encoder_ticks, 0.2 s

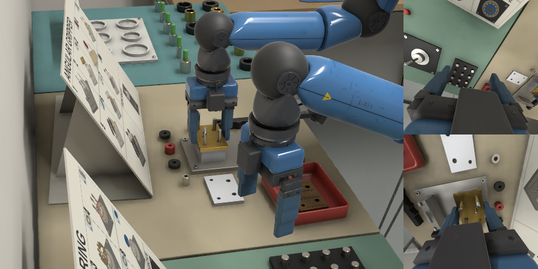R joints -6 15 81 0 -95 -84, 524 -168 54, 0 0 -100, 100 0 0, 58. L joints 0 18 95 0 -114 14, 534 217 162, 0 0 -100, 24 -97 0, 94. Torso joints 803. Base. Camera 819 961 770, -20 -83 -52, -98 22 4
1977,2213,2968,2047,963,1094,58,2051,2254,3133,2050,756,2205,94,803,0,0,2048

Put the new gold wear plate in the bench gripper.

1977,2213,2966,2048,966,1094,73,2051,2254,3133,2050,756,2205,94,803,0,0,2048
